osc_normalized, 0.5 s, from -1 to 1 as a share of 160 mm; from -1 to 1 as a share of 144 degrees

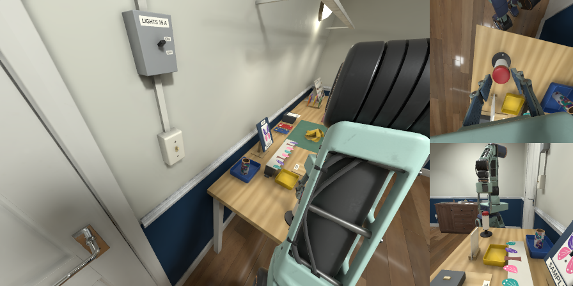R 316 -316 180, 0 0 -100, 39 92 0, 54. Base. Camera 7 119 686, 82 -15 -56, -18 -98 0

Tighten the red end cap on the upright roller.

[-0.005, -0.002, 0.005, -0.001, -0.003, 0.438, 0.21, 0.000, 0.000, 0.000]
